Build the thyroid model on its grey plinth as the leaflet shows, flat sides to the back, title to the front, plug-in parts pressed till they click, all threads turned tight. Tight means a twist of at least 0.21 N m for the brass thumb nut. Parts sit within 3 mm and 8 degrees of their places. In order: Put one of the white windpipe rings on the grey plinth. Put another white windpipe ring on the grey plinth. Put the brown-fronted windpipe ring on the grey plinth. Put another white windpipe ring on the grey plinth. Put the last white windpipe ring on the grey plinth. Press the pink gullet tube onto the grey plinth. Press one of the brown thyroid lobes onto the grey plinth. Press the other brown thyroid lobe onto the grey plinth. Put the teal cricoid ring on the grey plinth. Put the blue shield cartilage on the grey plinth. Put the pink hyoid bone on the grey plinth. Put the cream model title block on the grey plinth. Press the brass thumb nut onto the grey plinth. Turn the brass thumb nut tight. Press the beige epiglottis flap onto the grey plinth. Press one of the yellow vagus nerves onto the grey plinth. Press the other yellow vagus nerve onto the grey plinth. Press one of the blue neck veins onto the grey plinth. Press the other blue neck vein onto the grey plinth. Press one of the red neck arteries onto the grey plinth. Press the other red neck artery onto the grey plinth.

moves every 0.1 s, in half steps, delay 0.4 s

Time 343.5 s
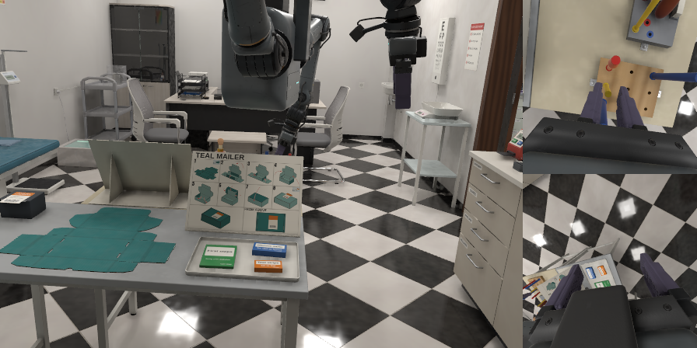C516 R575525492516597516479519404094e487455471 L522624741465594502506500600026e556483735

L500520500500500500474
L502510501
L500504500
hold
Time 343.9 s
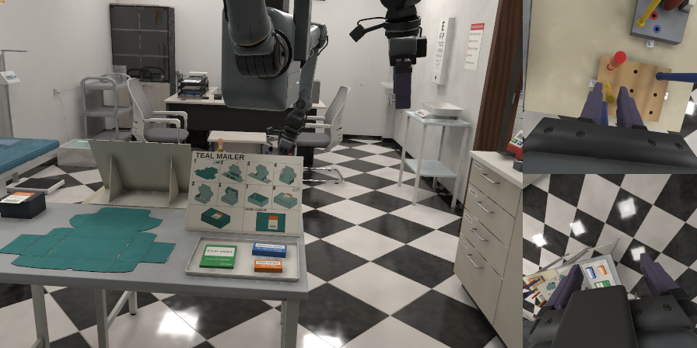C516 R575525492516597516479519404094e487455471 L522632741466594501506501600026e554491738

hold
hold
L500498500
L500486500
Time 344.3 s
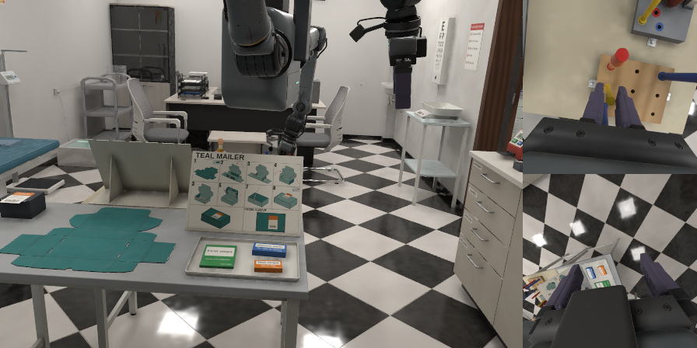C516 R575525492516597516479519404094e487455471 L522634741466594502506500600015e553493738

L500474500
L502468501
L504462500
L512444499500502500500e521446479
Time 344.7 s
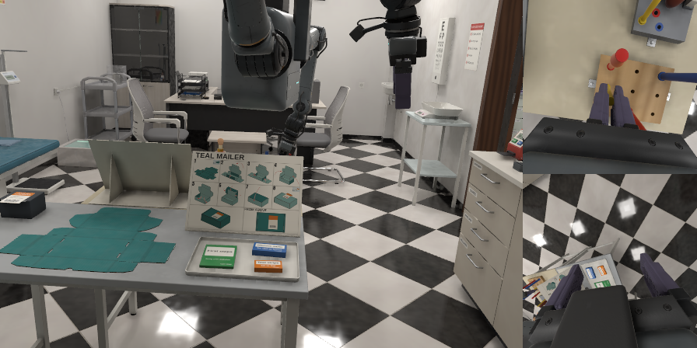C516 R575525492516597516479519404094e487455471 L522634741466594502506500600011e553493738

L512428497500504500500
L484422482500504500500
L448428464498506499500
L417456451498506499500
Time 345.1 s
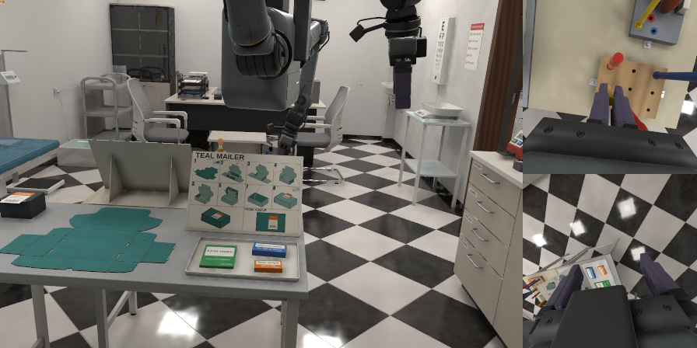C516 R575525492516597516479519404094e487455471 L522626741466594502506500600011e555487736

L397486447500506500500
L388504447500508500500
L386510451500508500500
L382514464500508500500
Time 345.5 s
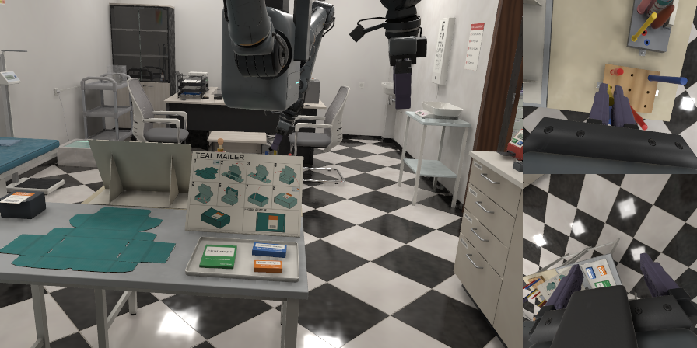C516 R575525492516597516479519404094e487455471 L516610736467594503510500599011e558472730

L379516481500510500500
L380516503500510500500
L383516526500508500500
L390516549500508500500
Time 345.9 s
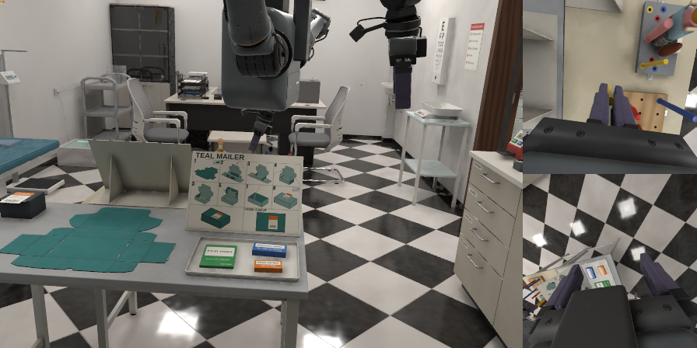C516 R575525492516597516479519404094e487455471 L491611725467594505516500599011e555480734

L399516569502510501500
L408516582502508501500
L416514589502506501500
L423516588500506500500
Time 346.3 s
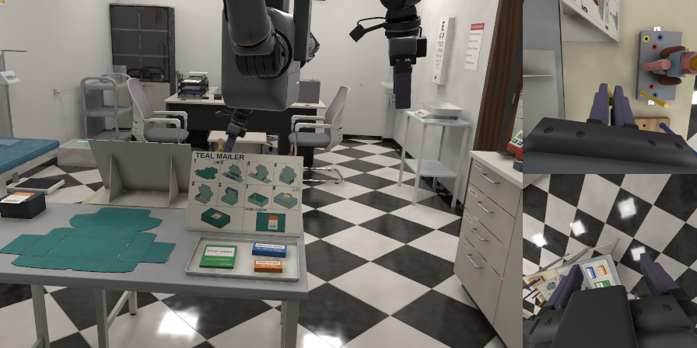C516 R575525492516597516479519404094e487455471 L465614728468594507523501597011e546501741

L427518583500506500500
L440522570502506501500
L456526553
L475530531
